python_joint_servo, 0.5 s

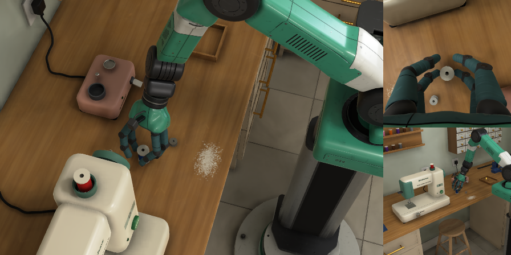R joints 87 52 109 73 30 -50, 204 -497 49, 48 -13 -87, -26 -97 0, 23, tips 18 -20 147, 18 19 146, -18 22 147, -18 -22 147. Torso joints 937. Camera 799 -199 1268, -49 -14 -86, -28 96 1
arm.servo_j([1.519, 0.902, 1.897, 1.271, 0.516, -0.869])
arm.gripper.move(0.023)
arm.move_thumb(0.018, -0.020, 0.147)
arm.move_index(0.018, 0.019, 0.146)
arm.move_middle(-0.018, 0.022, 0.147)
arm.move_ring(-0.018, -0.022, 0.147)
torso.move(0.937)

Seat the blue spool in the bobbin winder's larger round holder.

arm.servo_j([1.553, 0.802, 1.905, 1.161, 0.532, -0.701])
arm.gripper.move(0.025)
arm.move_thumb(0.018, -0.021, 0.147)
arm.move_index(0.018, 0.020, 0.147)
arm.move_middle(-0.018, 0.021, 0.147)
arm.move_ring(-0.018, -0.019, 0.146)
